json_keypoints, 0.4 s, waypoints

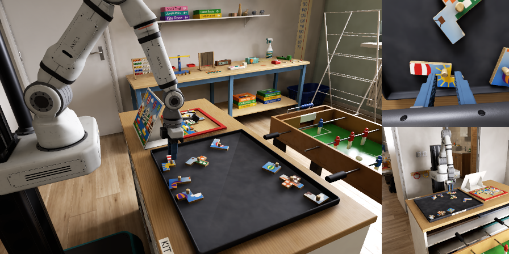R 426 -95 57, -10 0 -100, 2 -100 0, 28. Base. Camera 235 -860 536, 30 85 -42, 93 -36 -5
{"arm": {"points": [438.0, -94.5, 176.1, 425.7, -70.7, 56.7, 426.5, -119.0, 56.7]}, "base": [0.0, 0.0, 0.000]}

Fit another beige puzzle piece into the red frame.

{"arm": {"points": [433.0, -95.2, 170.1, 420.5, -70.8, 50.8, 420.3, -119.0, 50.7]}, "base": [-0.1, 0.0, 0.000]}
